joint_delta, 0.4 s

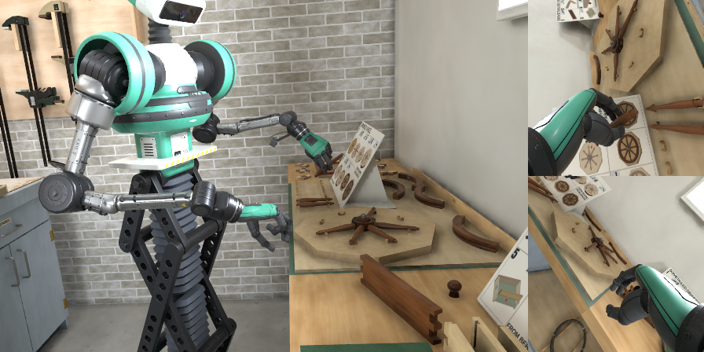R joints -22 22 -11 118 50 -38 -50, 367 -102 946, 36 20 -91, 58 71 39, 26, tips 15 26 124, 24 67 125, 6 67 125, -10 40 66, -21 39 60. L joints -40 29 32 128 41 -57 -53, 315 445 1006, 22 50 -84, -80 58 13, 15, tips 15 -32 124, 24 -62 125, 6 -62 125, -10 -41 59, -21 -41 53. Torso joints 446. Base. Camera 775 -974 1344, -43 87 -23, 90 43 -7

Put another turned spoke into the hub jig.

R500500500500500500500499t500500500i500500500m500500500r500500499l501500500 L665440322511145362717485t501495499i500503499m500501500r500500500l500500500 B500500500
